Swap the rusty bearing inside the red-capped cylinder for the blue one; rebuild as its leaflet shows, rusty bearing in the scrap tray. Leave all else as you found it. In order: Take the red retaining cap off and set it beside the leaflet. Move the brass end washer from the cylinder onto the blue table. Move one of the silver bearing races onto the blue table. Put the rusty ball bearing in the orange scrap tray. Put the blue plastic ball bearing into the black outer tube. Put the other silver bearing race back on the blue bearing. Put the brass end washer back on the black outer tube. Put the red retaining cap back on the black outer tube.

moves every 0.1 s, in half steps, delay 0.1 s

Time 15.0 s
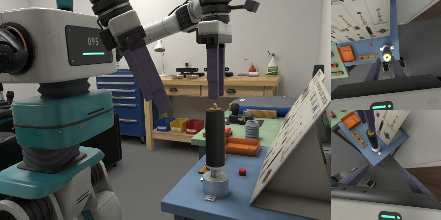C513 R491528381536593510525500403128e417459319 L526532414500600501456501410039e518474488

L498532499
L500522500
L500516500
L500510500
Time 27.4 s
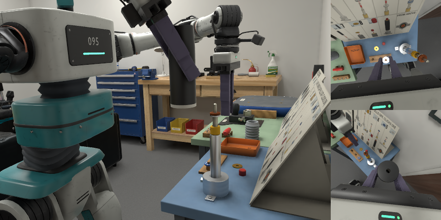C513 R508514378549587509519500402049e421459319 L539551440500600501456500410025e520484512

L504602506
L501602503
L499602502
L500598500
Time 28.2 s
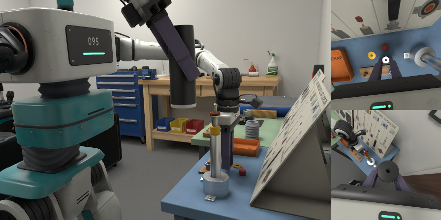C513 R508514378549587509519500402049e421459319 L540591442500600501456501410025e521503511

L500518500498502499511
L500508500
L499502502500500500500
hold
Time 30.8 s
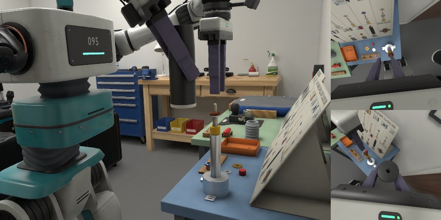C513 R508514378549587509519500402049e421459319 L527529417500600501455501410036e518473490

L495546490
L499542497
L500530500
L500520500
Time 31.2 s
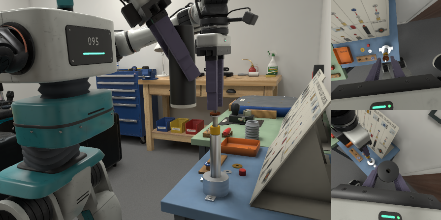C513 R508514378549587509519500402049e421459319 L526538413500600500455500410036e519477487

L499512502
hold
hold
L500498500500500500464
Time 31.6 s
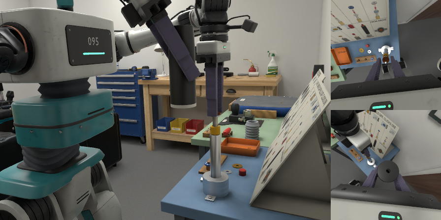C513 R508514378549587509519500402049e421459319 L526541413500600500455500410036e520479488

hold
hold
L500500500
hold
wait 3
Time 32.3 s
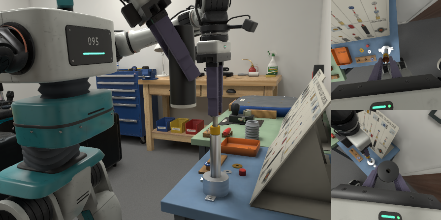C513 R508514378549587509519500402049e421459319 L526541413500600500455500410025e520479488

L500478500
L500454500
L500440500
L500440500500498500500
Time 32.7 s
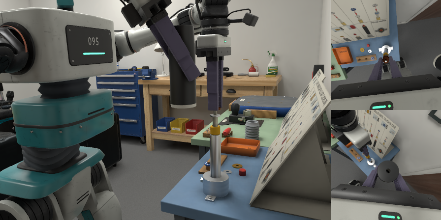C513 R508514378549587509519500402049e421459319 L526536413500600500456500410025e519476488

L503450508500492500500
L508468518500486500500
L517494539500480500500
L529518558500476500500
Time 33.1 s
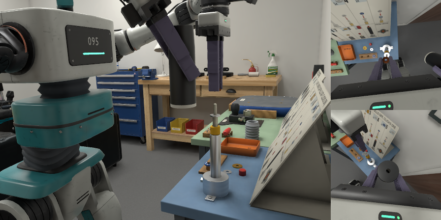C513 R508514378549587509519500402049e421459319 L527526415500600500461500408025e518472488

L536536572500474500500e508512568
L538544579502472501500
L539546582502472501500
L541546582500472500500
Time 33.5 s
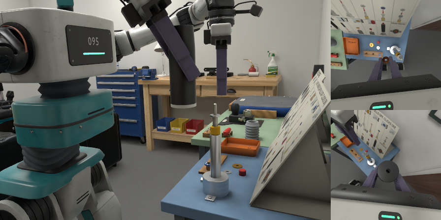C513 R508514378549587509519500402049e421459319 L534532430500600500480500402025e519474503

L541546582500470500500
L539546582500470500500
L539546582500472500500
L541548582502472501500
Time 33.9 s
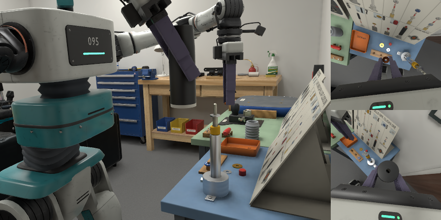C513 R508514378549587509519500402049e421459319 L543543448500600500502500400025e518481519

L541548582502472501500
L540548580501470498500e482520551
L539552577501468498500e482520547
L536560574500468500500e482522540
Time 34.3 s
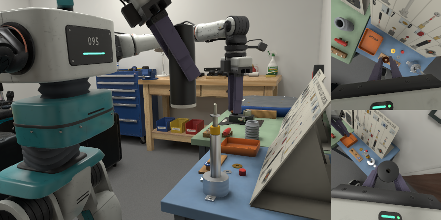C513 R508514378549587509519500402049e421459319 L552553466500600500524500403025e515486531

L532568566500468500500
L528572556501468498500
L522578543501470498500
L516580532501474498500
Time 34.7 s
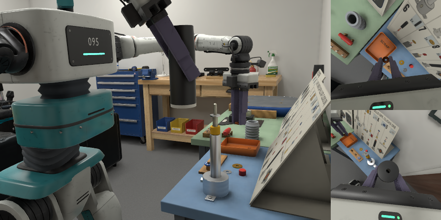C513 R508514378549587509519500402049e421460319 L559568480499600500547500412025e512492538

L508566518501480498500
L504546506501486498500
L502522501
hold
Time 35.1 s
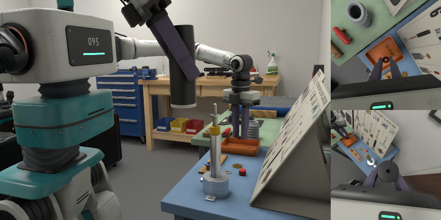C513 R508514378549587509519500402049e421460319 L561583485500600501561501421025e512498539

hold
hold
hold
L498518499
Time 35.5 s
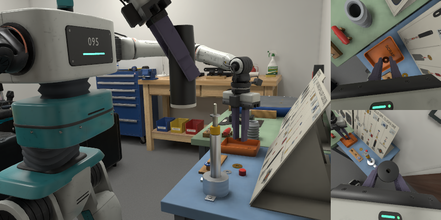C513 R508514378549587509519500402049e421460319 L561583485500600501561501421025e512498539

L498536499
L500538500
L500532500498500499500
L500524500
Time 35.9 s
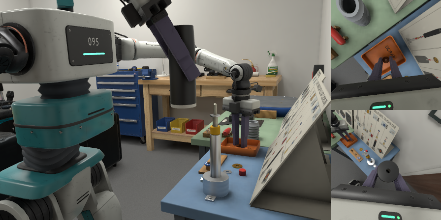C513 R508514378549587509519500402049e421460319 L561590485500600500561500421025e512500538

L499516502500500500511
L500508500
hold
hold
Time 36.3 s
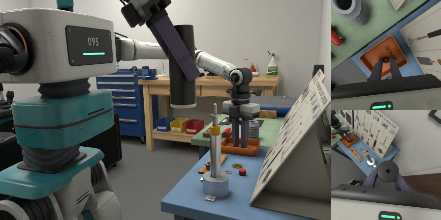C513 R508514378549587509519500402049e421460319 L561593485500600500561500421025e512502537

hold
hold
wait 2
L500478500
L500456500
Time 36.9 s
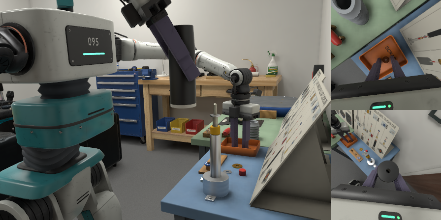C513 R508514378549587509519500402049e421460319 L561593485500600500561500421036e512502537

L496440494500496500500e497470507
L488438487500492500500
L475452471500490500500
L458474454500488500500
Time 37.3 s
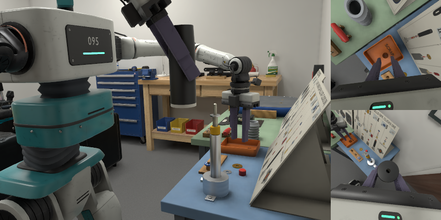C513 R508514378549587509519500402049e421459319 L560581483500600500563500423036e512497539

L446488436500488500500
L438496427499486502500
L435500425499486502500
L435502425500486500500e520496460
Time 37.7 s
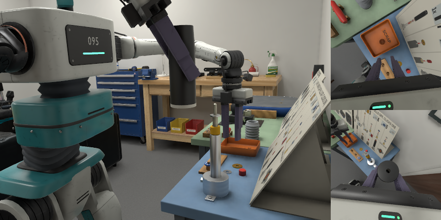C513 R508514378549587509519500402049e421459319 L549578470500600500570500429036e513496535

L433502424500488500500e520496454
L435500425499488502500e520498450
L444502435499488502500e517500451
L456504447500490500500
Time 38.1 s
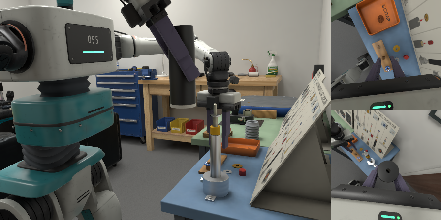C513 R508514378549587509519500402049e421459319 L534578454500600501577500436036e518495525

L469512464498494499500
L480518479497496501500
L491522490
L499518497
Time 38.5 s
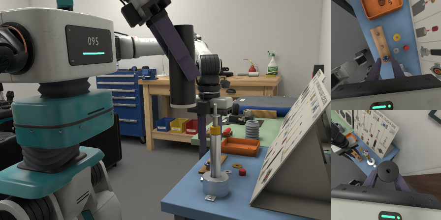C513 R508514378549587509519500402049e421459319 L527580445500600500581500441036e520496518

L500510500
hold
hold
L500516500
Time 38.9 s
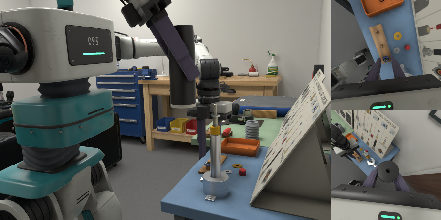C513 R508514378549587509519500402049e421459319 L527583445500600500581500441036e520498518

L500530500
L499534502
L497532501
L498524499
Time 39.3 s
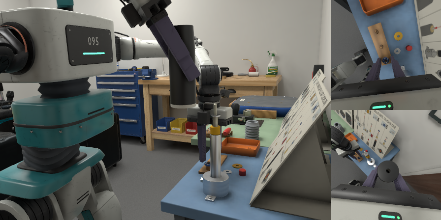C513 R508514378549587509519500402049e421459319 L527588445500600500581500441036e520500517

L500516500
L500508500
hold
L500500500
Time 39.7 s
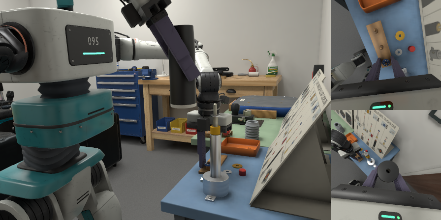C513 R508514378549587509519500402049e421459319 L527592445500600500581500441036e520502517

L500500500500500500464
hold
hold
hold
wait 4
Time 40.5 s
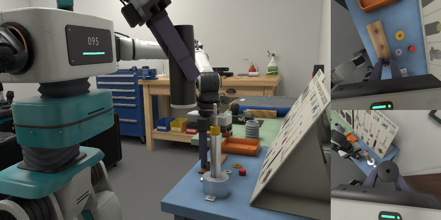C513 R508514378549587509519500402049e421459319 L527592445500600500581500441025e520502516

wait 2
L500476500
L500450500500502500500
L500430500500512500500
L500420500500524500500
